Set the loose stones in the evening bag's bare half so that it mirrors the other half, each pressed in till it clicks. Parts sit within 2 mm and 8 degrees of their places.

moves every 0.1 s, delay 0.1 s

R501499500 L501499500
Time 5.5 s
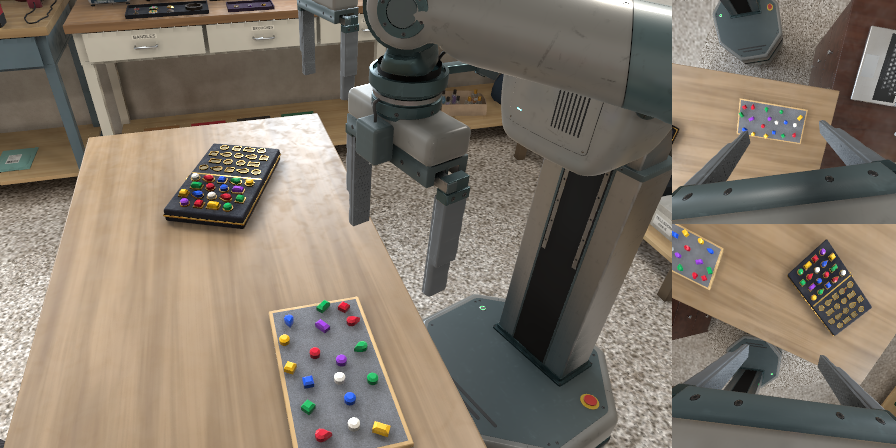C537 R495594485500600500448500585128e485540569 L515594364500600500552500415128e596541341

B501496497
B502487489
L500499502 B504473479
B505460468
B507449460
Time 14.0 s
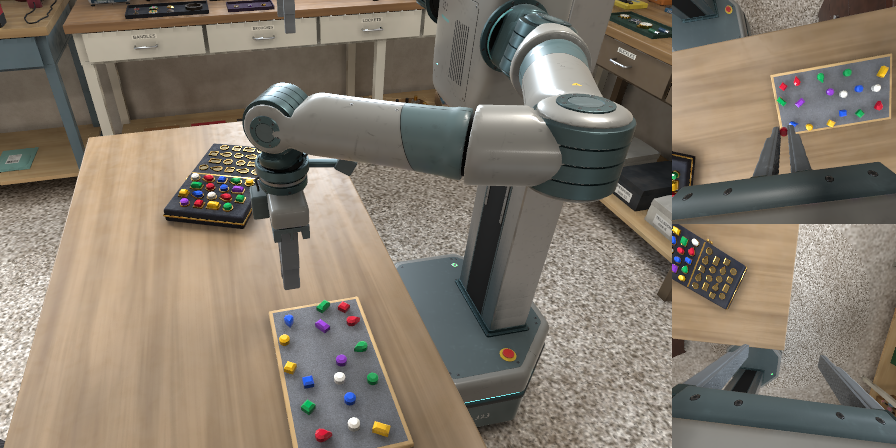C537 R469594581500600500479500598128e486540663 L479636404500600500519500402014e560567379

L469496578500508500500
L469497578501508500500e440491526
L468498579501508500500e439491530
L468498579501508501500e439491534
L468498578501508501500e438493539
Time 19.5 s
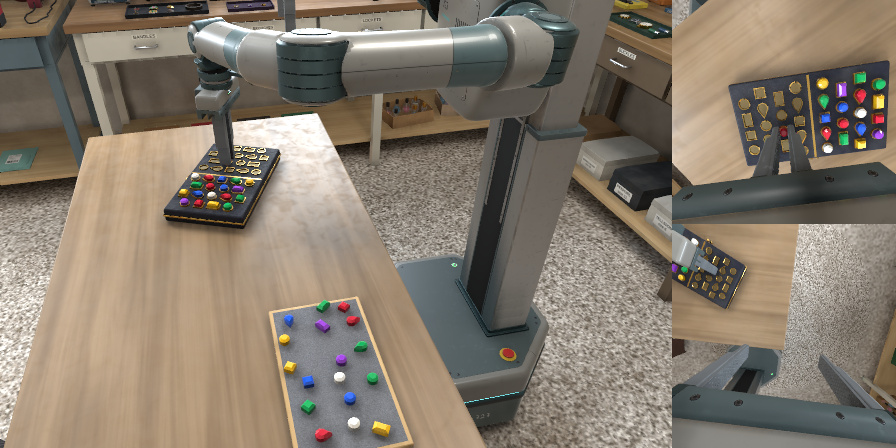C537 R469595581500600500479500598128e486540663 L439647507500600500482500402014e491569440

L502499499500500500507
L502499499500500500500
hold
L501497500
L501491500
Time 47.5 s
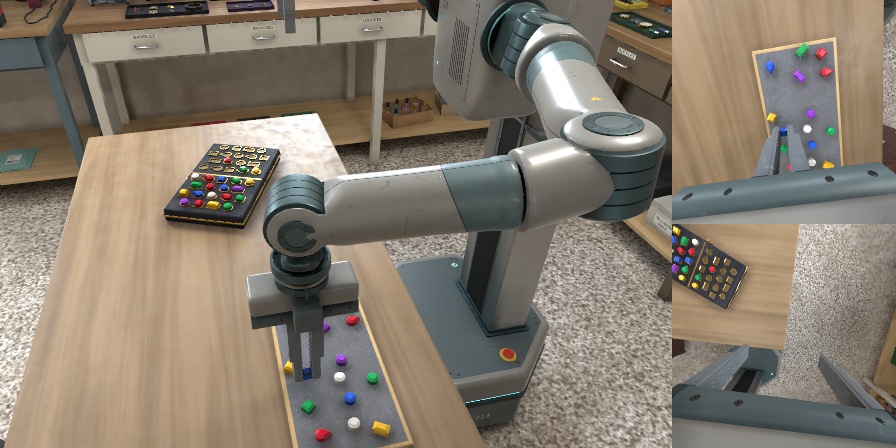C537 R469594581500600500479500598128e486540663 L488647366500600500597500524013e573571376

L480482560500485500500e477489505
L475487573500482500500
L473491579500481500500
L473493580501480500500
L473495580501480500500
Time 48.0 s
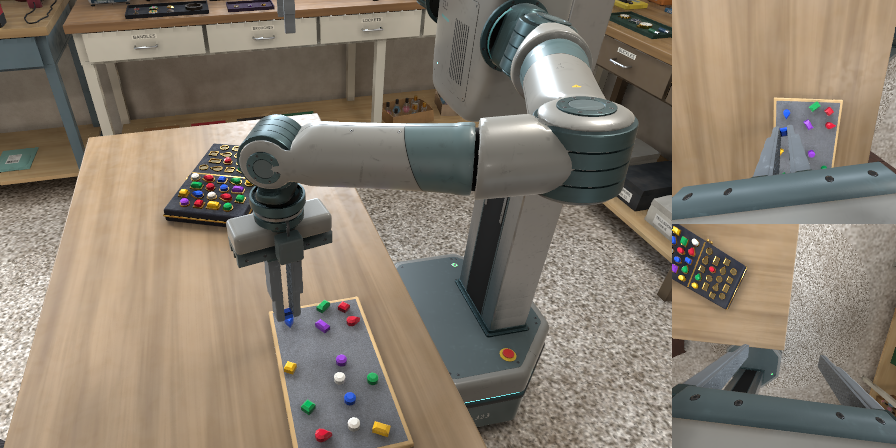C537 R469594581500600500479500598128e486540663 L479642393500600499589500545013e562568378

L474497580501480500500e453492516
L474498580500480500500e449490520
L473498580500480501500e447491523
L473499581500480501500e445491527
L473499581501480501500e445492530
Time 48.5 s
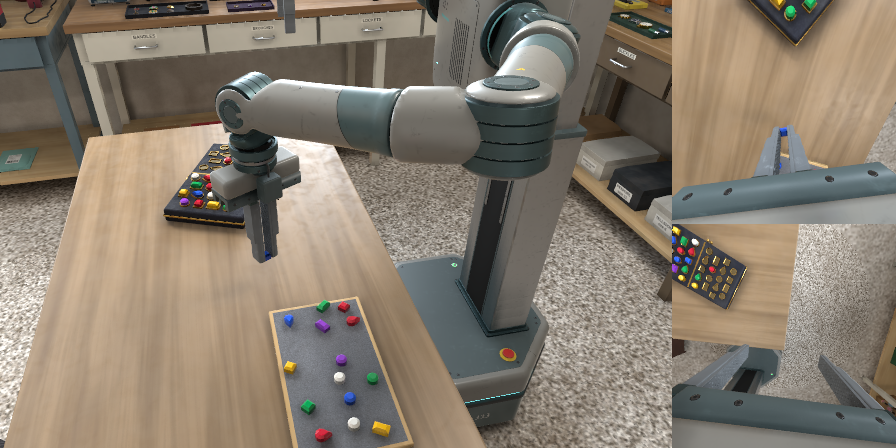C537 R469594581500600500479500598128e486540663 L467641424500600499574501568013e543564386

L473499580501480500500e443492535
L474499580501480500500
L473499580501480500500
L473499580500480501500
L473499580500480501500
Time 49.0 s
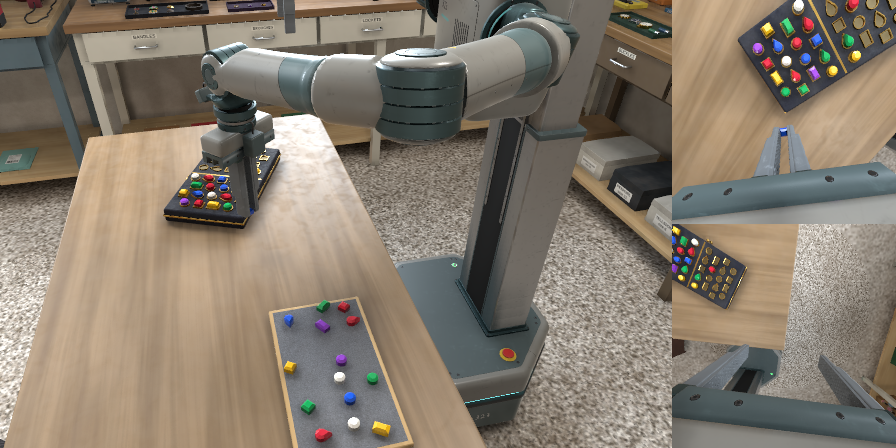C537 R469595581500600500479500598128e486540663 L456641456501600500552500585013e520561401

L473499580500480501500e447495556
L474499579501480500500e450496559
L474500579501481500500
L475501575500482501500
L480502562500485501500
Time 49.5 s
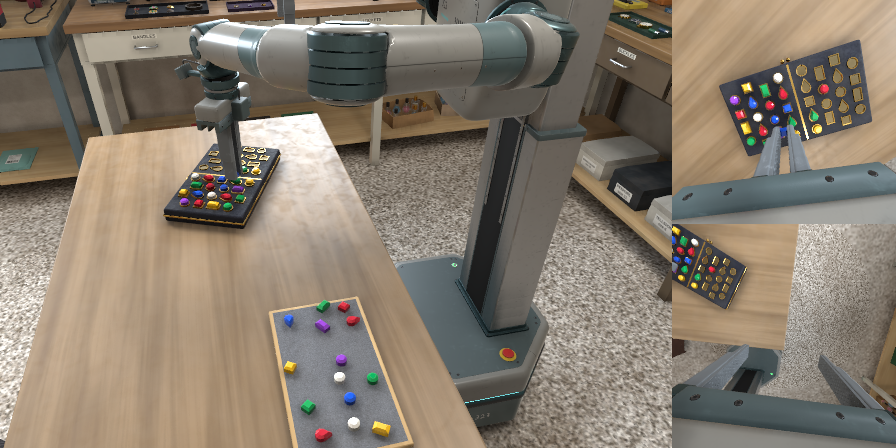C537 R469595581500600500479500598128e487540663 L445641487501600500528500596013e500560424

L486504544500489501500
L492506525501493501500
L497507511
hold
L501503500
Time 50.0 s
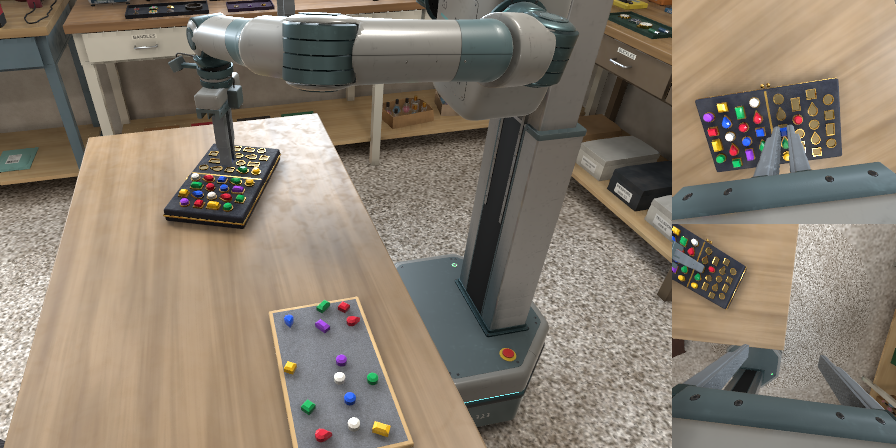C537 R469595581500600500479500598128e487540663 L441644499500600500517500598013e494561434

hold
hold
hold
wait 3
L502499497
hold
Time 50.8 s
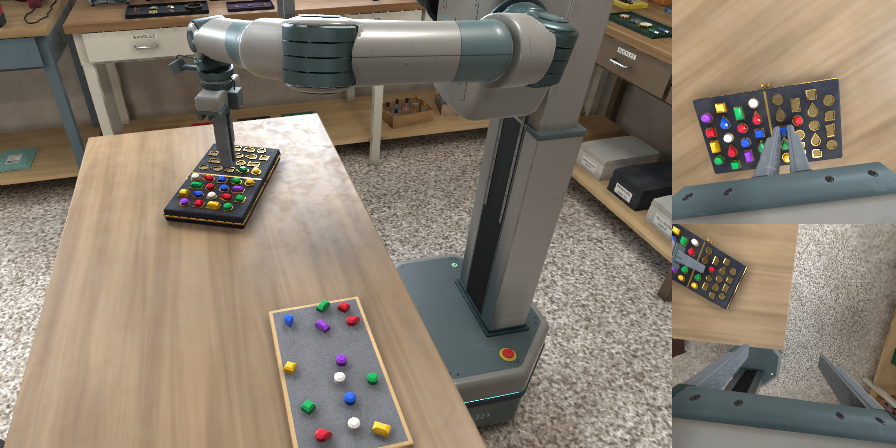C537 R469595581500600500479500598128e487540663 L441644499500600500517500598013e494562434

hold
hold
hold
L501502498
L501505498
L501508498
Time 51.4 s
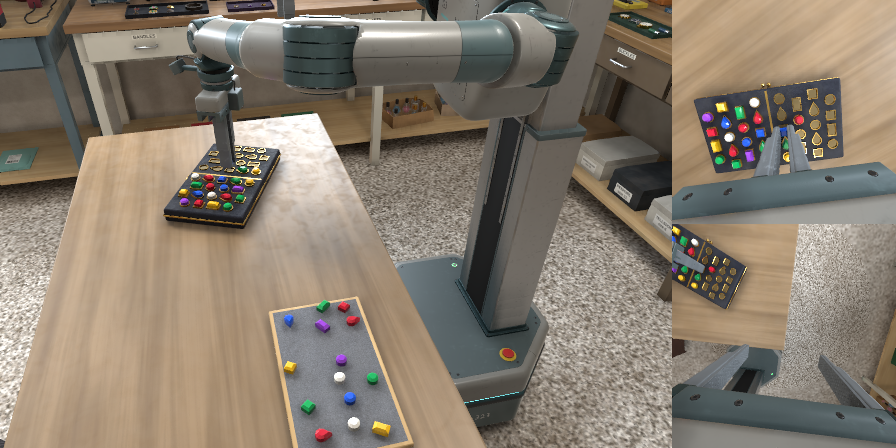C537 R469595581500600500479500598128e487540663 L441645498500600500517500598013e495562433

L501508499
L501509499
L501509499
L501509499
L501512499
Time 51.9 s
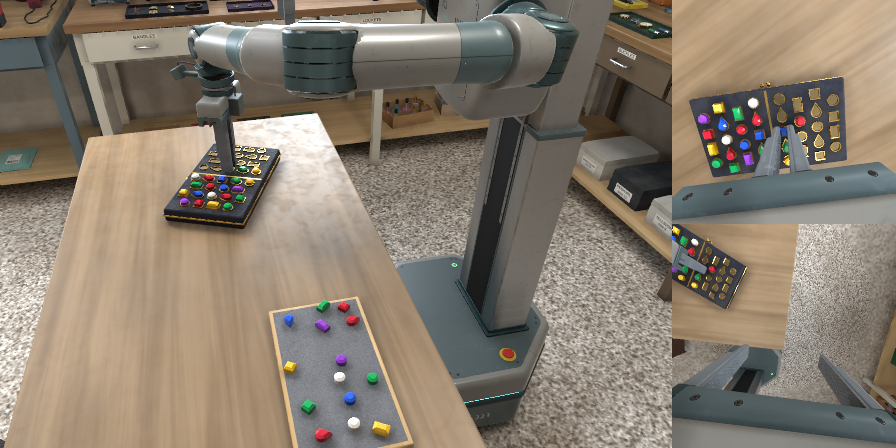C537 R469594581500600500479500598128e487540663 L441647498500600500517500598013e494564433

hold
hold
L501506498
L501501498
L501500498
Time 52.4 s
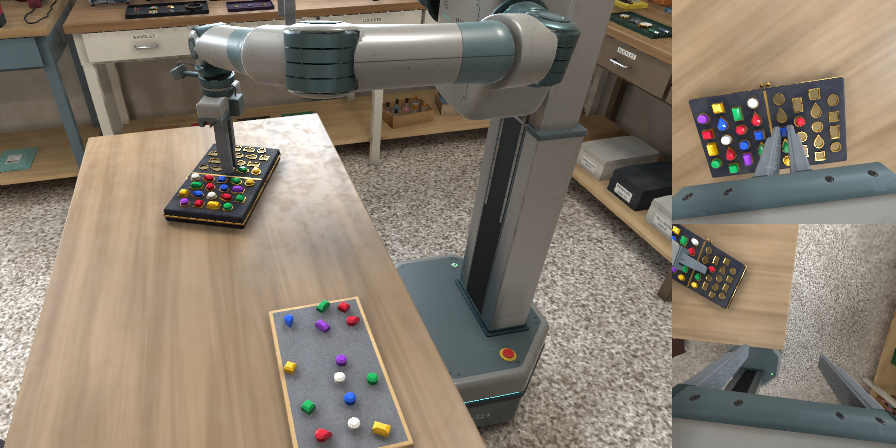C537 R469595581500600500479500598128e486540663 L441647498500600500517500598013e494564434

L501499499
hold
hold
hold
L501499499500500500510
L501499499500500500506
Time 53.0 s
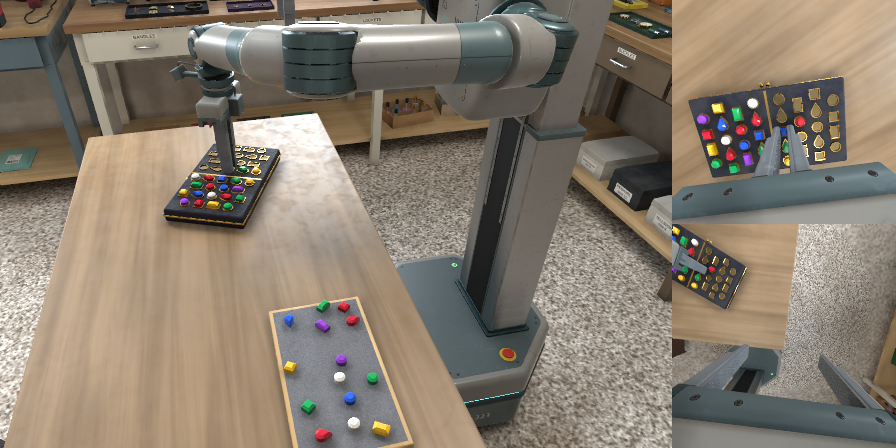C537 R469594581500600500479500598128e487540663 L441647498500600500517500598018e494564434

hold
hold
L501498499
L501492499
L502485498
L504484490
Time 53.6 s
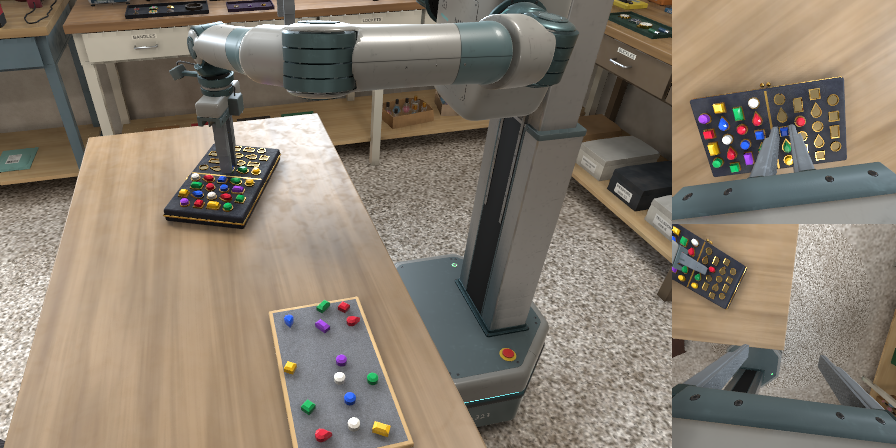C537 R469595581500600500479500598128e487540663 L441646498500600500517500598019e495563433

L509487479500499501504
L516492457500498500500e521492466
L523495438500497500500e531495452
L527497424500496500500e540497443
L530498418500496500500e546502440
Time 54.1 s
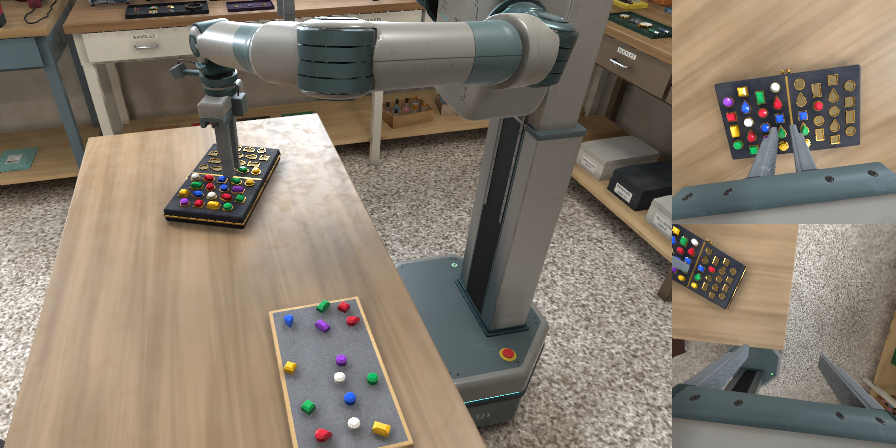C537 R469595581500600500479500598128e487540663 L447642481500600500515500599023e504560419

L530499417500496500500e550503442
L530499417e552504446
L530499417500497499500e554505450
L530499417500496499500e556505454
L531499417500496499500
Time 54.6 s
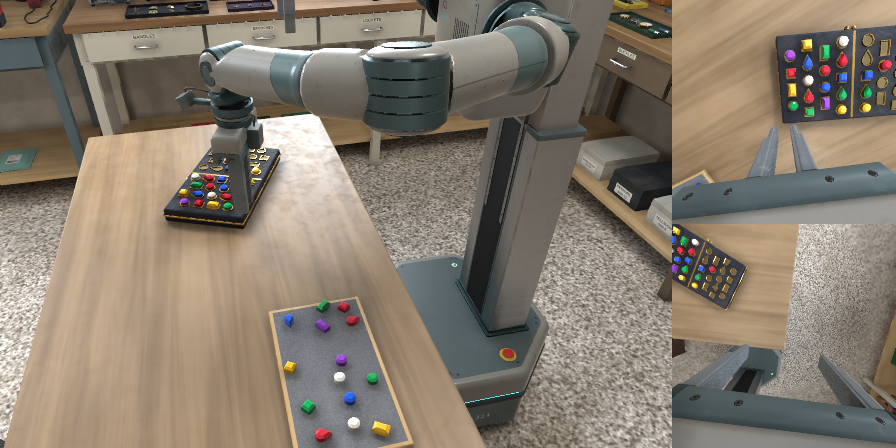C537 R469594581500600500479500598128e487540663 L458642448500600500510500600023e525561397

L530499417499496500500
L530499417499496500500
L530499417499496500500
L530499417499496500500e551508476
L530499417500496500500e548507480
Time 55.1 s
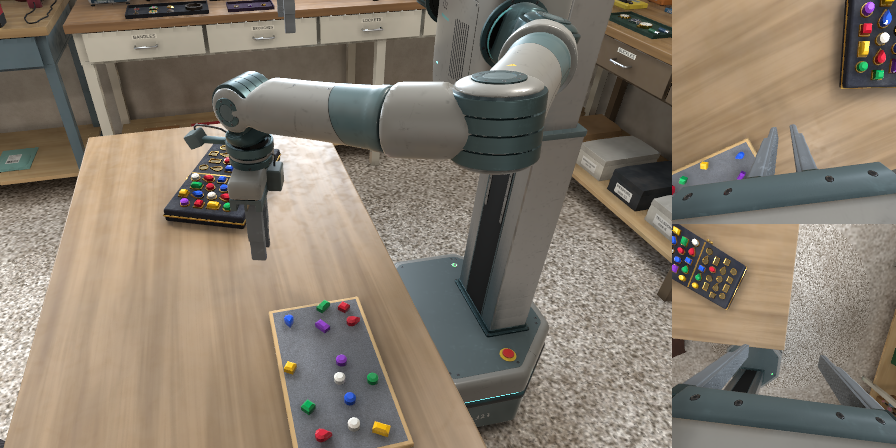C537 R469594581500600500479500598128e487540663 L470642415500600500504500600023e549564383

L530499417e546507483
L531499418499496500500e542508486
L530499418499496500500e538507489
L530499418499496500500
L530500418499496500500
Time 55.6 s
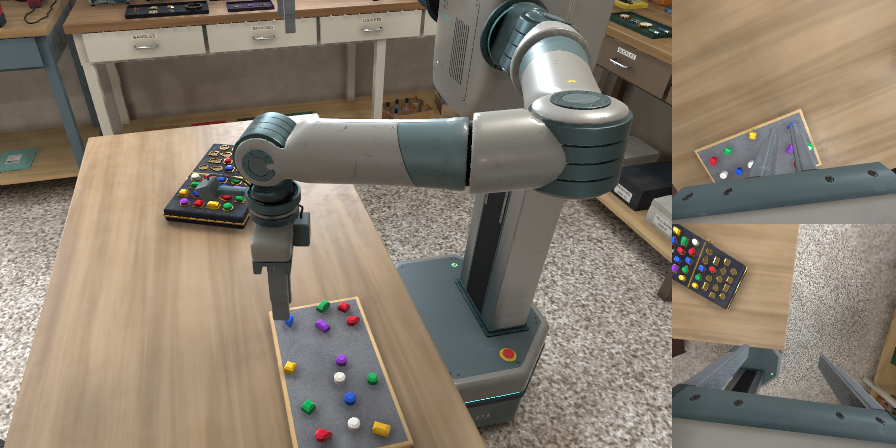C537 R469594581500600500479500598128e486540663 L481642382499600501499499600023e567567377

L530500418
L530502419499496500500
L528504422
L524510437499497500500
L517515454
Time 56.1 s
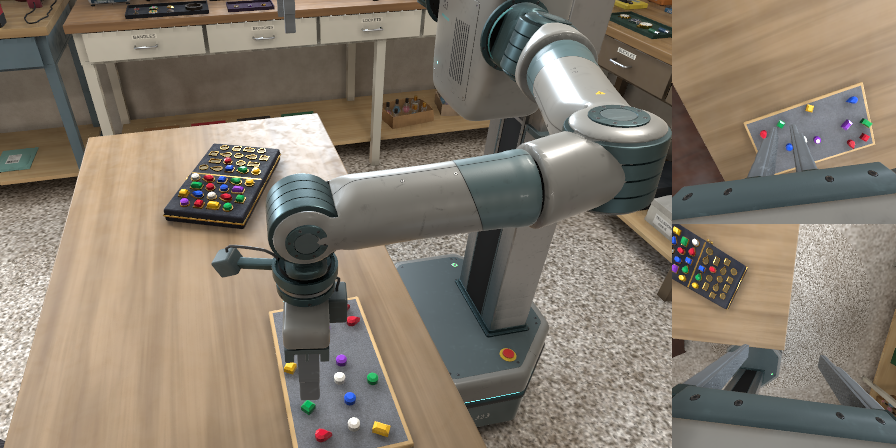C537 R469594581500600500479500598128e486540663 L493644350500600501495499600023e574571376

L510516474e496501501
L504513489e493501500
L501507497
L501503500
hold
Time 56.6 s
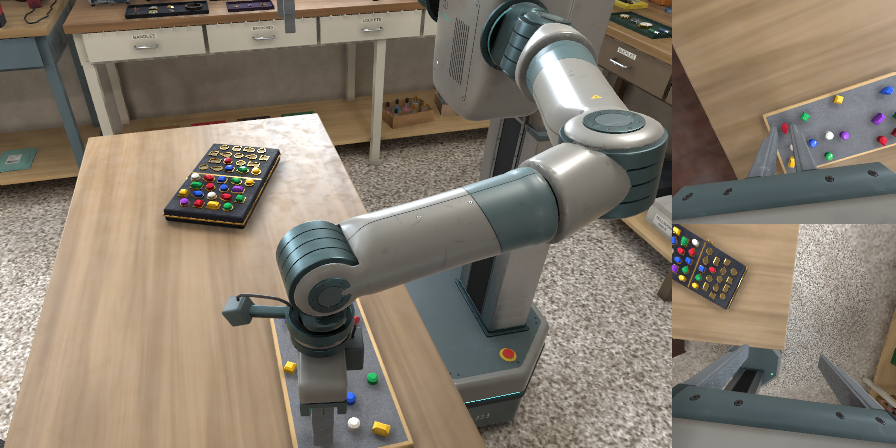C537 R469594581500600500479500598128e486540663 L495649343500600500494500600023e574571376

hold
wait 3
L500498502
L500498504
hold
hold
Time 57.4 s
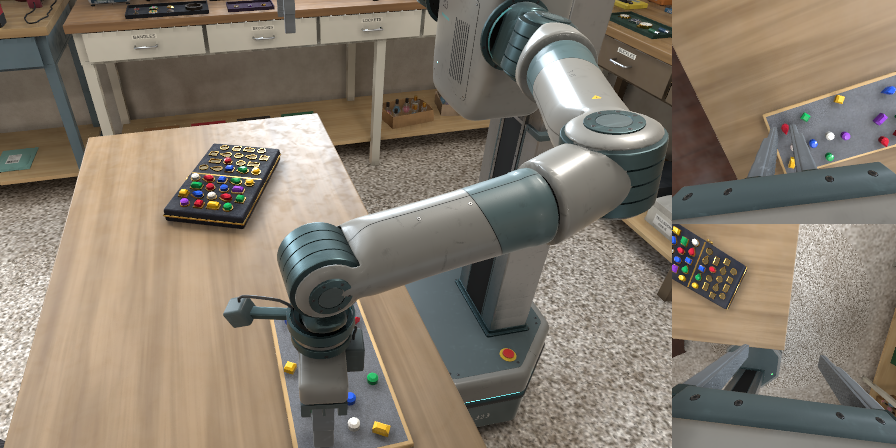C537 R469594581500600500479500598128e486540663 L495649344500600500494500600023e574571376

hold
hold
L501504501500499500500
L501510501
L501511502
L501508502
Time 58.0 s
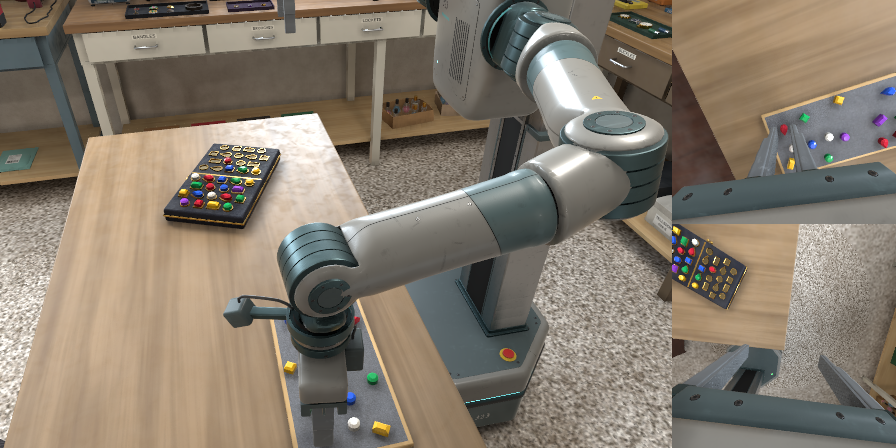C537 R469594581500600500479500598128e486540663 L495651344500600500493500600023e574572376

hold
L501500501500500500477
hold
hold
hold
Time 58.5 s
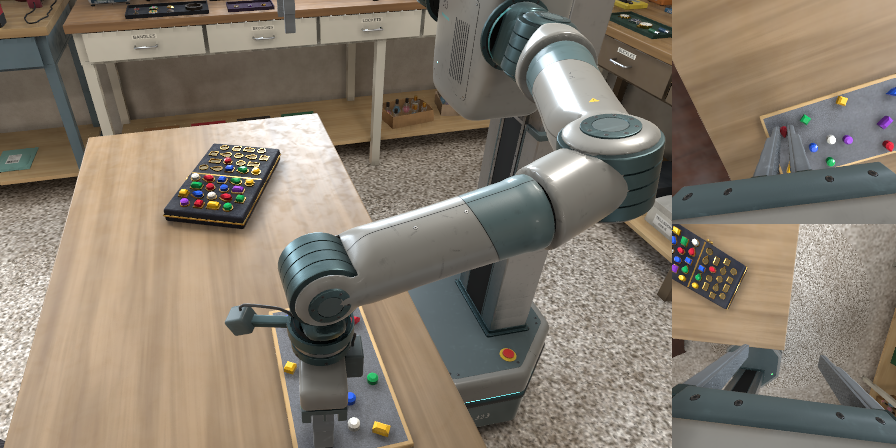C537 R469594581500600500479500598128e486540663 L495653344500600500493500600013e573573376

L501497501
L501490501
L500481502500501500500
L497474510500505500500
L493473521500512500500
L486477540500524500500
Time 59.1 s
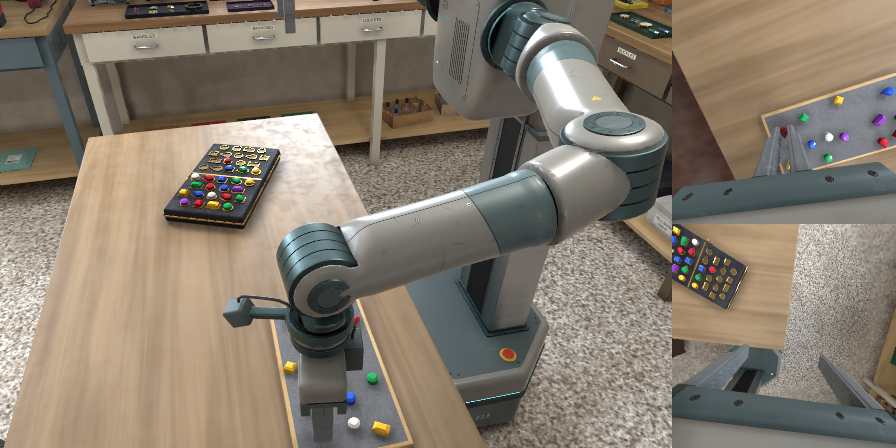C537 R469594581500600500479500598128e486540663 L494648345500600500496500600013e574571376

L478481558500535500500
L473487571500543499500e484491504
L471491577500547499500e477492505
L471494578500548500500e473491506
L472495578501548500500e470494507
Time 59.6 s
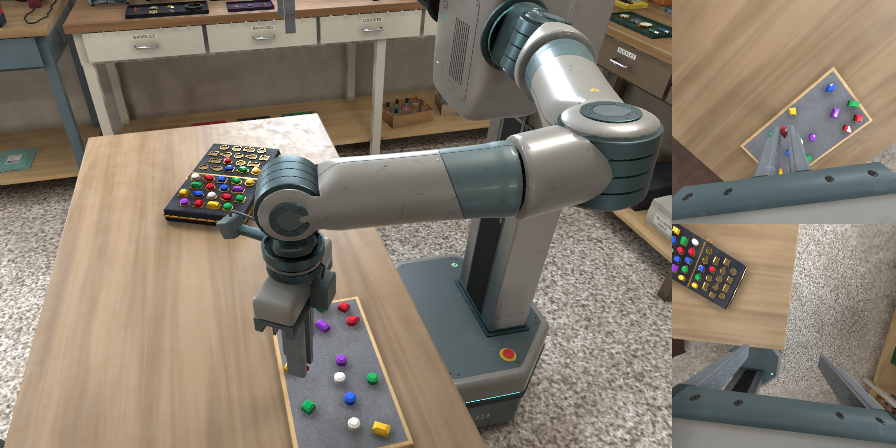C537 R469594581500600500479500598128e486540663 L485642369500600499545501589013e569568377

L472497578501548500500e466494509
L471498579501548500500e459493512
L471499579501548500500e457493514
L471498579501548500500e453493517
L471498579501548500500e451493520
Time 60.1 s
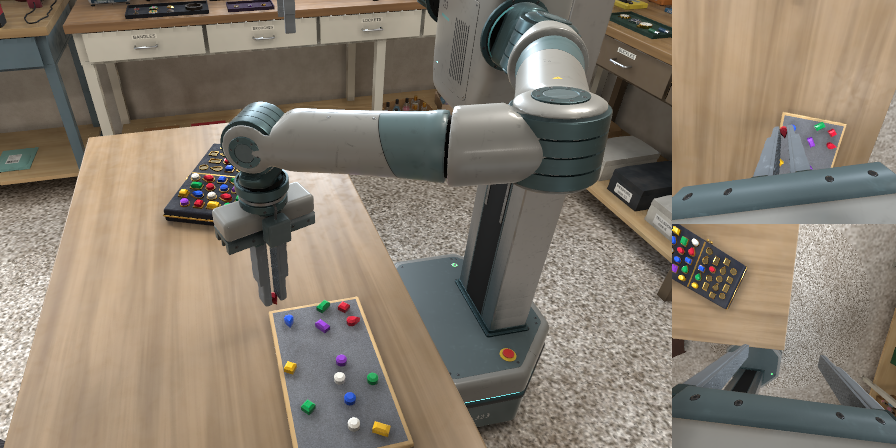C537 R469594581500600500479500598128e486540663 L473641399500600499591500542013e554565381

L471498578501548500500
L471498578500548500500
L471499578500548500500
L471499578500548500500
L471500578501548500500e444499538
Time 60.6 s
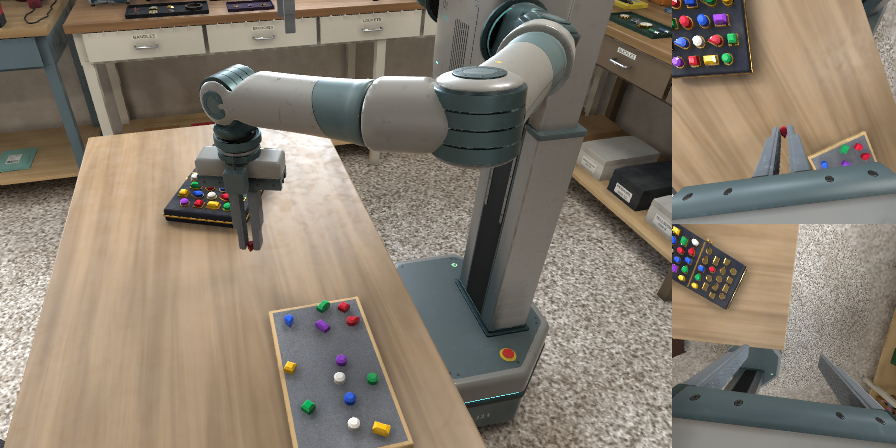C537 R469594581500600500479500598128e486540663 L461641430500600499597499477013e533563392

L471499578501548500500e445497542
L472499578501548500500
L472499578500549500500
L472499578500549501500
L471499578501548501500
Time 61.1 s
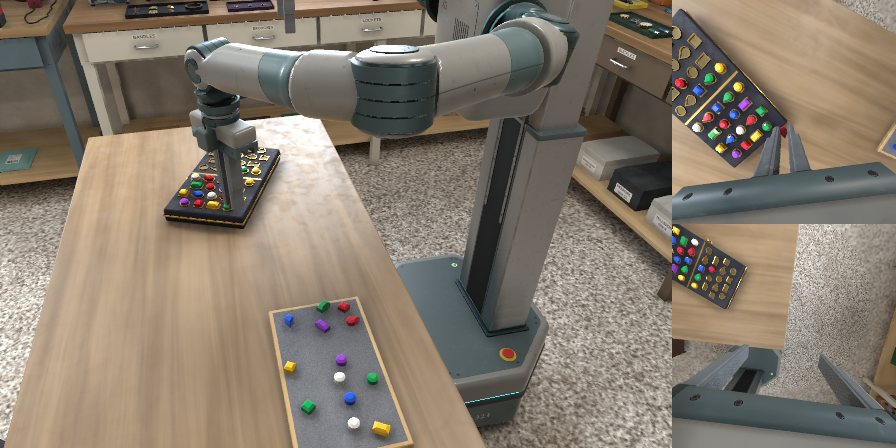C537 R469594581500600500479500598128e487540663 L449641461501600500562499422013e511563410

L471500577501548501500e454504559
L472500577501548500500
L473500573500546501500
L478502560500537501500
L484504543500527501500
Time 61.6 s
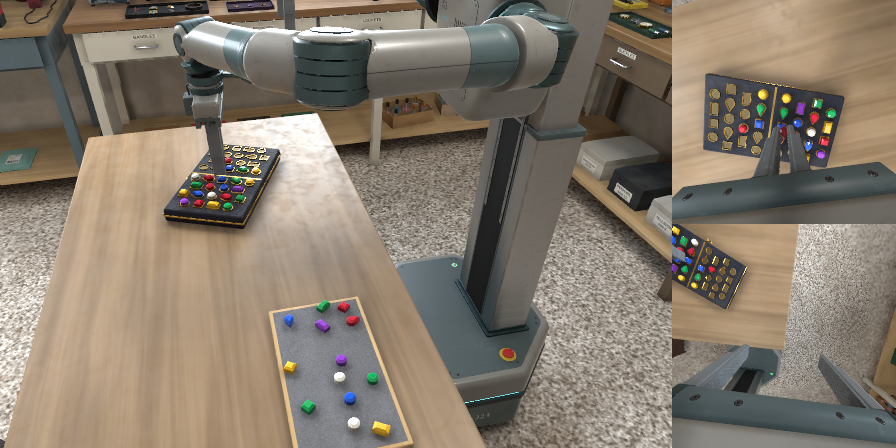C537 R469595581500600500479500598128e487540663 L437641491501600500501500400013e495564433

L492506524501516501500
L497507510
L500506502
L501503500
hold
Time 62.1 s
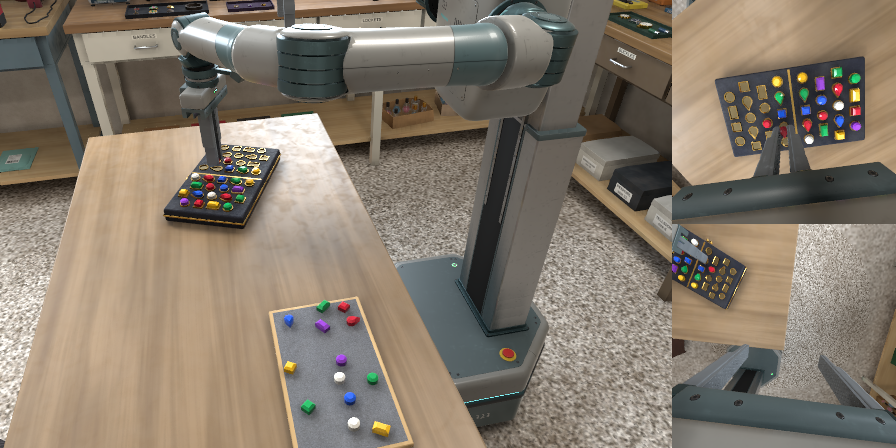C537 R469594581500600500479500598128e487540663 L433644500500600500482500402013e492567438

hold
hold
hold
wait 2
L502500498
L502500497
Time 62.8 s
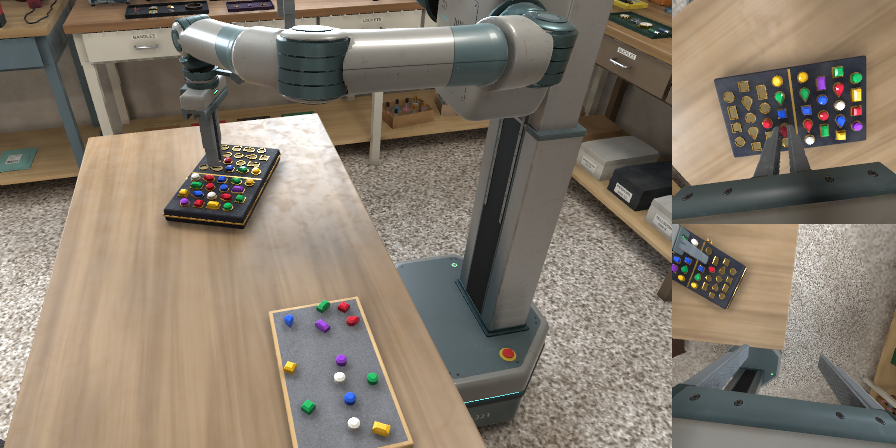C537 R469595581500600500479500598128e487540663 L433644500500600500482500402013e492567438

hold
hold
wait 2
L502502499
L502505500
L502507500
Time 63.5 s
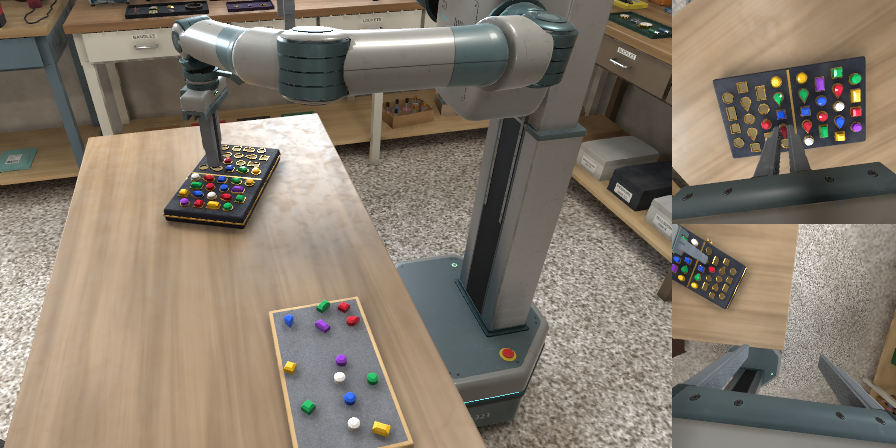C537 R469595581500600500479500598128e487540663 L434645499500600500482500402013e492567437

L501507500
L501508499
L501509499
L501509499
L501512499
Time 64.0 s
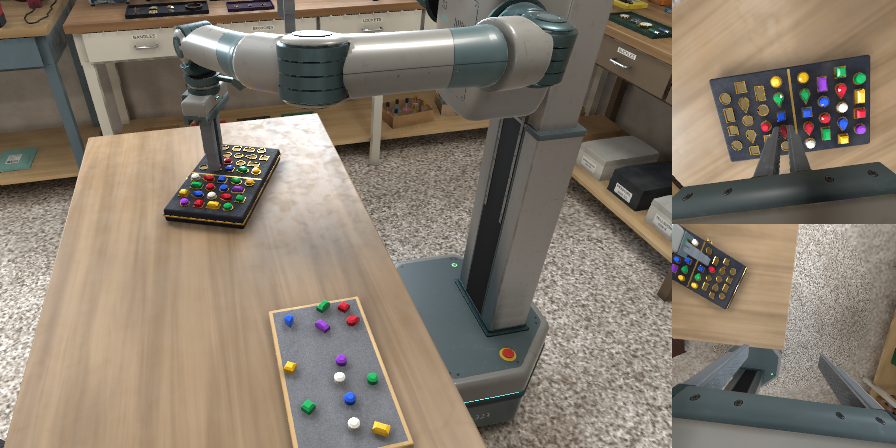C537 R469594581500600500479500598128e487540663 L434647499500600500482500402013e492569438

L501512499
L501510499
L501505499
L502500499
L502499499
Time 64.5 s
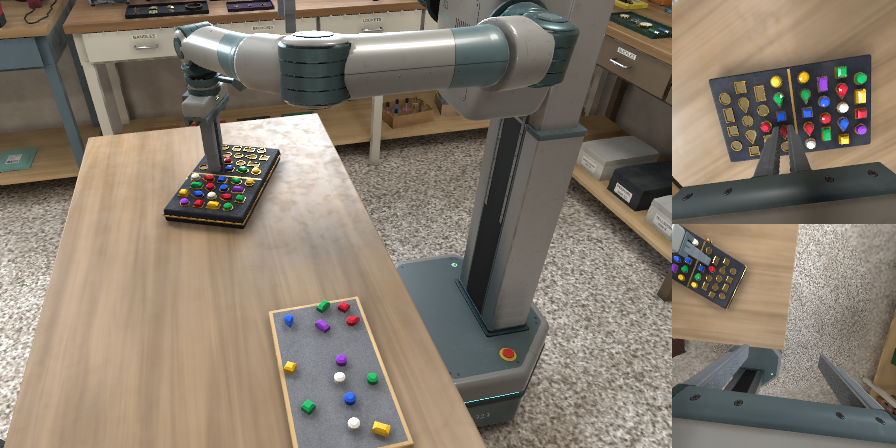C537 R469595581500600500479500598128e486540663 L434647500500600500482500402013e492569438

hold
hold
hold
hold
hold
L502499499500500500510
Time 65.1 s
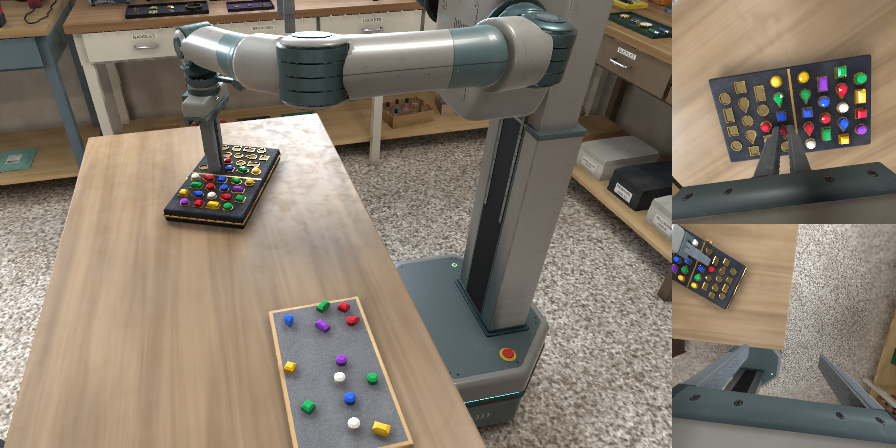C537 R469595581500600500479500598128e487540663 L434647500500600500482500402013e492569438

L501499499500500500507
hold
hold
L501495500
L501487500
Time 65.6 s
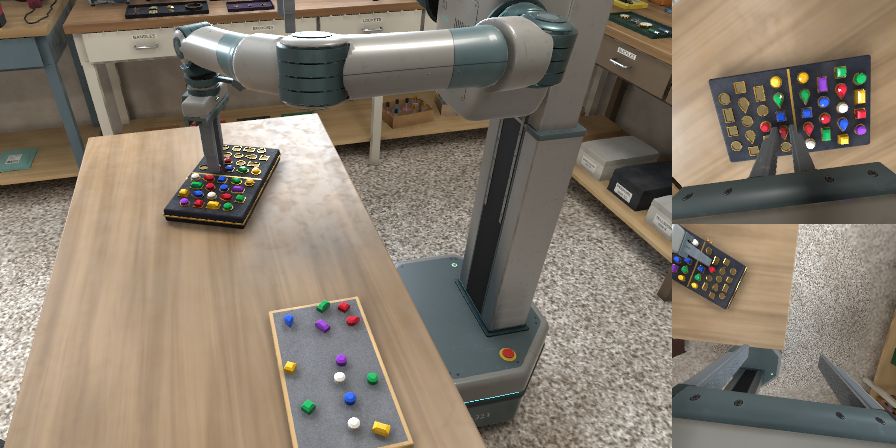C537 R469594581500600500479500598128e487540663 L434647499500600500483500402020e492569438

L504483495500499500500
L508485486500498500500
L516491469500495500504
L525494449500491500500e525493455
L533496433500488500500e535492443
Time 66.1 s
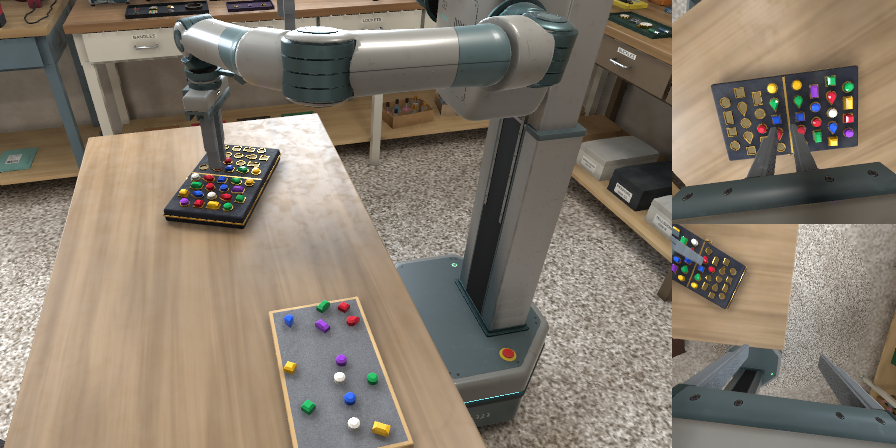C537 R469595581500600500479500598128e487540663 L437643492500600500487500401024e496566430

L538497424500486500500
L541498422500485500500
L541499421500485499500
L540499421500485499500
L540499421500485499500
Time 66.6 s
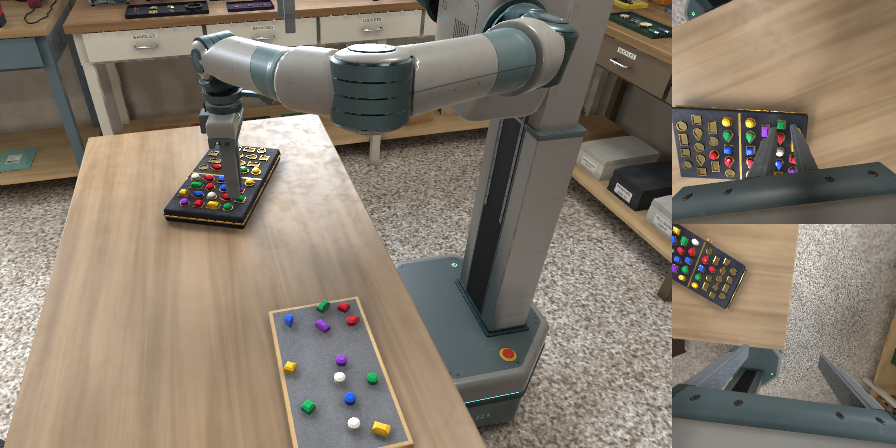C537 R469594581500600500479500598128e487540663 L452642461499600500507500400024e516565405

L540499421500485499500e559503452
L540499421500485500500e560502457
L540499421500485500500e562502461
L540499421499486500500
L540499421499486499500
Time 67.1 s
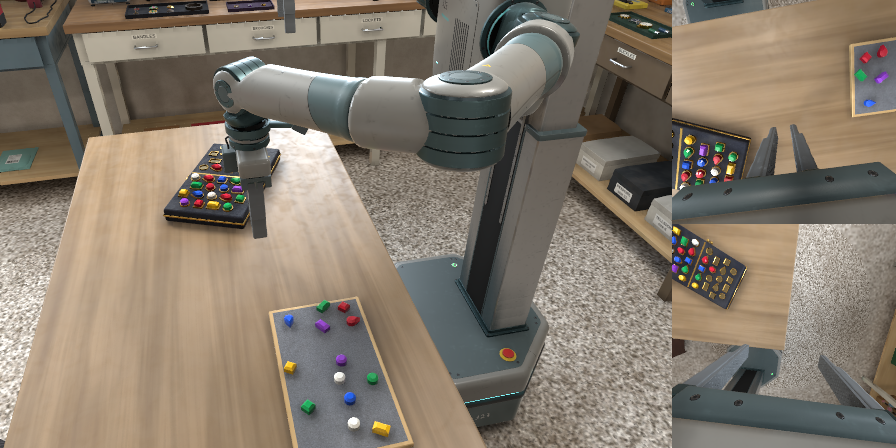C537 R469594581500600500479500598128e487540663 L468642430499600500527501404024e541566386

L540499422499486499500
L540500422500485499500
L540499421500485500500
L540500421500485500500e556508485
L541500421499485500500e551506489
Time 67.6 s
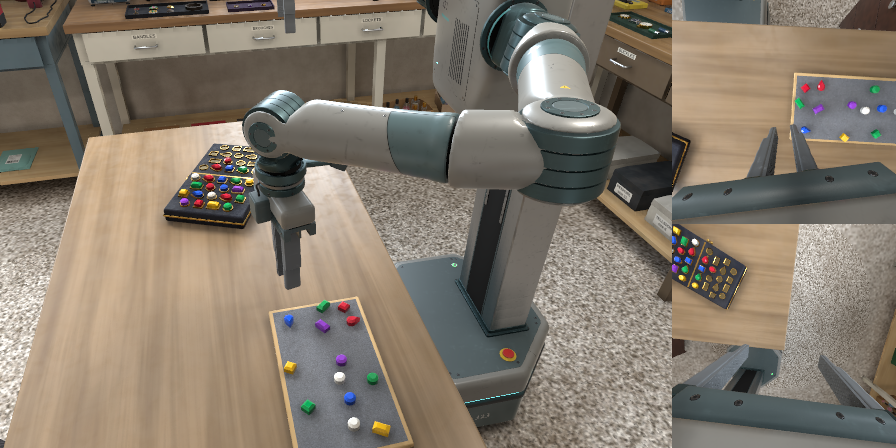C537 R469594581500600500479500598128e486540663 L483642398500600501546501411024e566570377

L540501422499485500500e546505492
L540503423499485500500
L535507433499487500500
L528513448499490500500
L518516467499494500500
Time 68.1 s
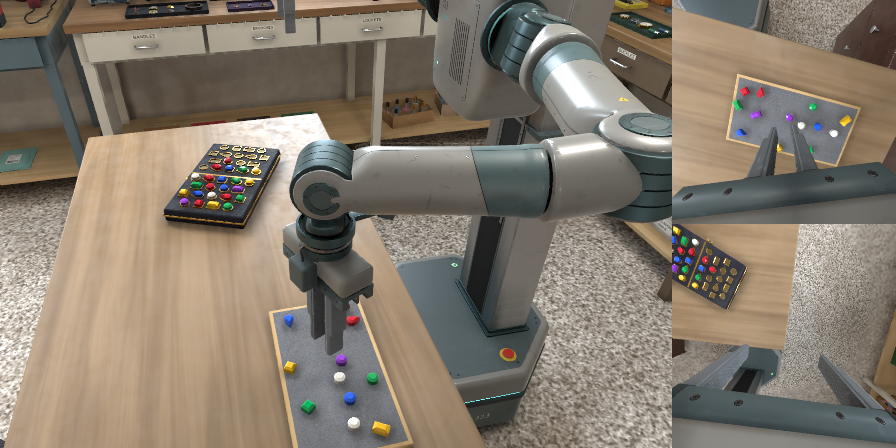C537 R469594581500600500479500598128e486540663 L498644370500600501562501421024e583573375

L509515483
L504511494
hold
hold
hold
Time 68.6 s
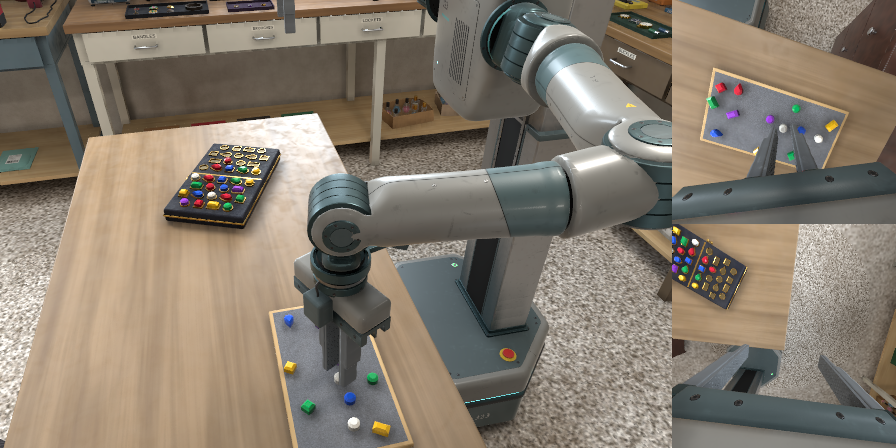C537 R469594581500600500479500598128e486540663 L500649365500600500564500423024e585574375

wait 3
L500498502
L499498503
hold
L500498503
hold
